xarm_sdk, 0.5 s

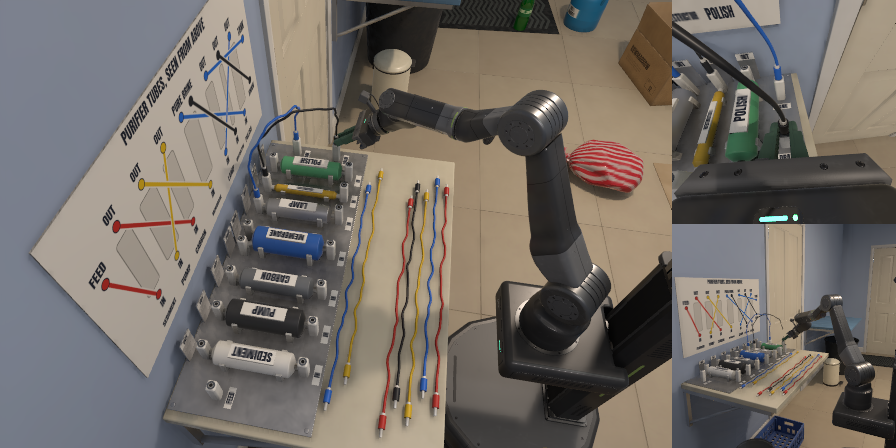R 678 -376 88, 80 -5 -60, -6 -100 1, 13. Base. Camera 512 620 999, 11 -60 -79, -99 -17 0
arm.set_servo_cartesian([678.3, -375.9, 87.9, 179.0, -53.2, -2.4])
arm.set_gripper_position(102)
base.move(0.0, 0.0, 0.0)

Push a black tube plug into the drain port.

arm.set_servo_cartesian([677.9, -376.2, 86.1, 179.4, -51.5, -2.7])
arm.set_gripper_position(195)
base.move(0.1, 0.0, 0.0)
